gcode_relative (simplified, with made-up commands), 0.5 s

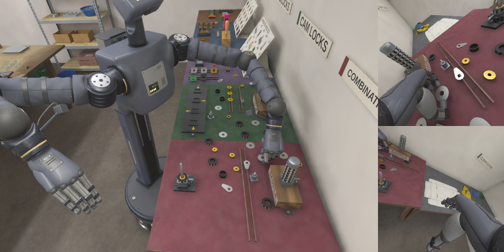R 330 -500 273, 0 0 -100, 100 9 0, 96, tips 15 -12 123, 21 106 124, 4 106 125, -13 107 122, -28 104 102. L 610 84 18, -8 -4 -100, -50 87 0, 21, tips 17 -21 107, 17 -70 108, 6 -44 63, -10 -41 57, -21 -41 52. Camera 759 -568 753, -48 58 -66, 79 60 -5

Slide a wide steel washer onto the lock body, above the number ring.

T2 G91 G1 X-49.7 Y-68.7 Z57.2 A0.0 B0.0 C0.0 S6.3
T2 M100 (middle) 0.0 -1.0 -0.6
T2 M100 (ring) -0.3 -0.5 -0.9
T2 M100 (little) -0.3 -1.0 -0.7
